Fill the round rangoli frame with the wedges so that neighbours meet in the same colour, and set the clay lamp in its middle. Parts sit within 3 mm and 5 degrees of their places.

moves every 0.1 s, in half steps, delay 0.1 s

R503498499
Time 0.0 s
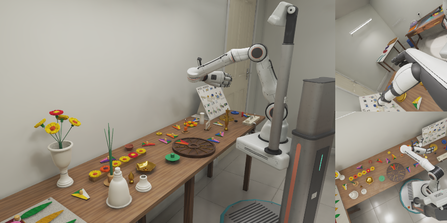C516 R594565712529521593595505470136t521485675i530648677m506649678r482650673l460647646e630517619

Ri499500500m500498500
Ri497500500m500473498r500485502l500497502
Ri494500500m501437479r501441491l502469509
Ri493500499m502425446r502417458l509424494
Rm503449441r503434425l510416453
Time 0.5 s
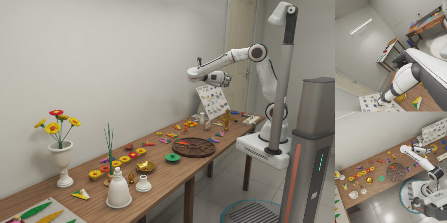C516 R594565711529521593595505470116t521484675i525648677m506596664r483603669l462623654e630517619

Rm502481460r501474440l505453435
Rm501496486r501495474l502489452
Rm500499491r501500497l500500485
Rr501500497l501500497
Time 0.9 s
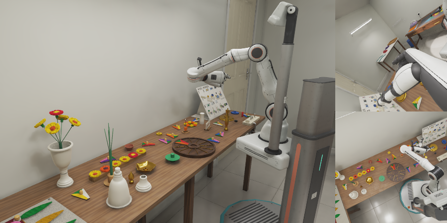C516 R594565711529521593595505470097t521484675i522643678m509562612r485556599l470555589e630517619

R504494500r500501495l501500497
R504484500l500501496e500484500
R503468499r500500497l500500498e499468502
R503456499l500501499e500458500
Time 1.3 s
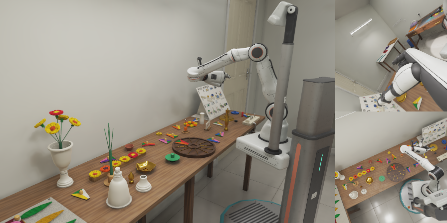C516 R594563712529521593595505470097t521484675i522643678m509562606r486557595l470555585e630514619

R503446499e503456499
R503448499e503458499
R503456499e500458500
R504460502e500460500
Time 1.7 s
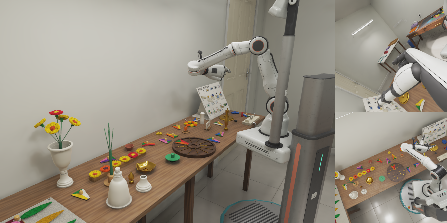C516 R594552711529522593595505470097t521484675i522643678m509562606r486557594l469556585e630504619

R504460502e500460500
R503460499e500460500
R503460499e500460500
R503460499e500460500
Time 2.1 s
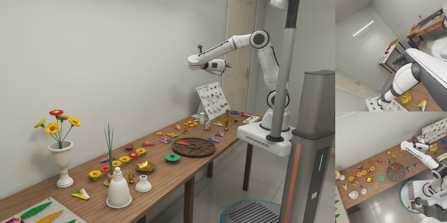C516 R594543712529521593595505470097t521484675i522643678m509562606r486557594l469556585e630496619

R504466500e497460501
R503482499e496472503
R503494499
hold
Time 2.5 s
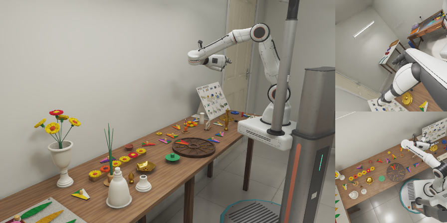C516 R594538711529521593595505470097t521484675i522643678m509562606r486557594l469556585e630490619

hold
hold
hold
R513506513495496497500t500505501i500496500
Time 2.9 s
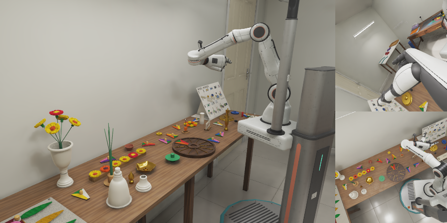C516 R594538711529521593595505470097t521484675i522643678m509562606r486557594l469556585e630490619

R523516529489490495500t500511501i500491500
R532524543485486490500t500514501i500492499
R540528551481482488500t500513500i500494498
R545536558477480488500t500512500i500493499
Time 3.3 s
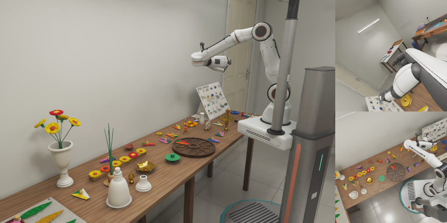C516 R600544720521529593598495479075t522500677i522632678m509562606r486557594l469556585e634488619

R549540564474478489500t500512500i500488500
R550544565474476489500t500512500i500487500
R553546564474474489500t500511500i500487500
R554546562476474490500t500510500i500487500
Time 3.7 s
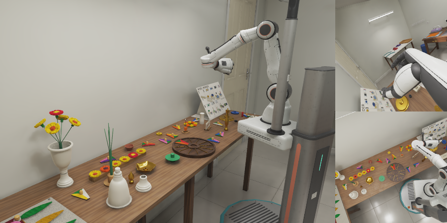C516 R609555735508545589599484499052t522515677i522616678m509562606r486557594l469556585e642486619

R554546562476474490500t500510500i500488500
R553546560476474490500t500509500i500489500
R555548561475474492500t500509500i500496500
R556550559475474492500t500508500i500496500
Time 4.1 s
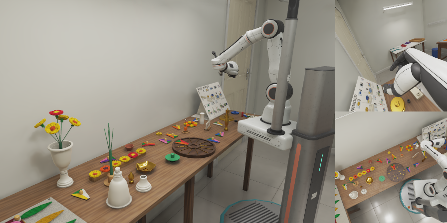C516 R619566749495559580595479521033t522527677i522603678m509562606r486557594l469556585e648485620

R556550559478472491500t500501500i500496500m500500499r500500499l501500499
R557550557478472491500t499500500i500499500m500501500r500499500l501500500
R558550553478472491500t500501500i500499500r500500501
R557548551479472492500t501507499i500496499m500500498r500500499l500500499
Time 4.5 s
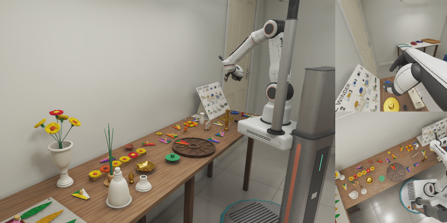C516 R631578761484573567587479544030t521530677i522601678m509562605r486557594l470556584e652485623

R557548551481472493500t500501500i499500500m500499500r500501500l500499500
R558550549483472494500t500504499i500496499m500500499r500500499l500500499
R559552547483470494500t499499500i499501500m500500501r500500501l500500501
R560552545483470494500t500499500
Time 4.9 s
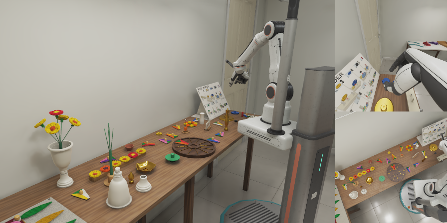C516 R642591771475582551573482566024t521534676i522598677m509562604r486557593l470556584e655487632

R562552542483470494500i499502501
R563554540485470495500
R563554540487468496500
R561554539488468496500
